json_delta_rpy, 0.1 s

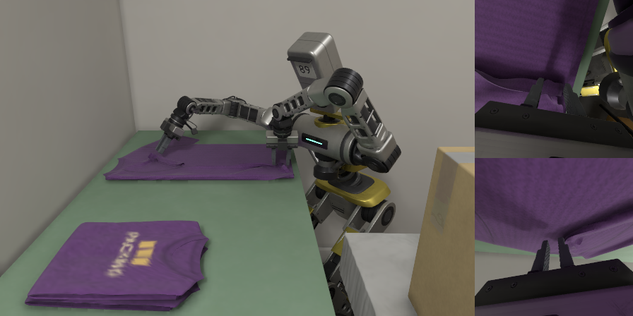R 466 -494 839, 57 -16 -80, 13 99 -10, 18. L 174 -100 835, -13 -16 -98, -76 65 0, 40. Base. Camera 1060 813 1371, -56 -74 -38, -79 61 -2

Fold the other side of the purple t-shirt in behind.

{"right": {"position": {"x": -4.1, "y": -1.0, "z": -0.2}, "rotation": {"roll": -1.6, "pitch": 1.2, "yaw": 0.0}}, "left": {"position": {"x": -1.4, "y": -2.0, "z": 0.0}, "rotation": {"roll": -0.7, "pitch": 0.6, "yaw": 0.0}}}
